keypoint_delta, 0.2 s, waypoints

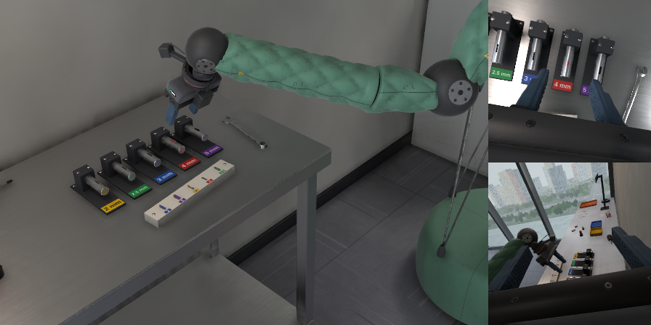R -126 431 1551, -49 7 -87, -87 6 50, 110. L -166 729 1234, -35 87 35, 72 1 69, 56. Camera 863, -2 57 82, 100 4 0

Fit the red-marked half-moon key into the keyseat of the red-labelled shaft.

R500500500500500501500500501 L524494475479476529473476522
